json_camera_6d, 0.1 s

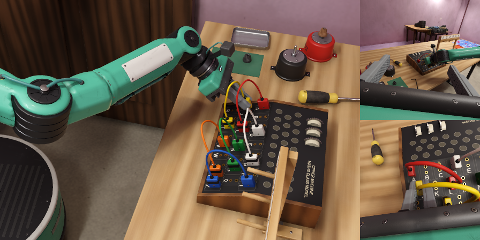R 155 -44 1214, 73 59 34, -25 69 -68, 11. L -91 -536 1292, 62 62 -48, -79 47 -39, 110. Camera 925, 2 -69 -72
{"right": {"position": [0.155, -0.044, 1.214], "rotation": [0.634, -0.413, -0.654, -0.247, 0.693, -0.677], "gripper": 0.011}, "left": {"position": [-0.091, -0.536, 1.292], "rotation": [0.014, -0.622, -0.783, -0.788, 0.475, -0.392], "gripper": 0.110}}

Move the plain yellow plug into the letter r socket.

{"right": {"position": [0.154, -0.046, 1.212], "rotation": [0.635, -0.413, -0.653, -0.247, 0.693, -0.678], "gripper": 0.000}, "left": {"position": [-0.090, -0.536, 1.292], "rotation": [0.013, -0.621, -0.783, -0.788, 0.476, -0.391], "gripper": 0.110}}
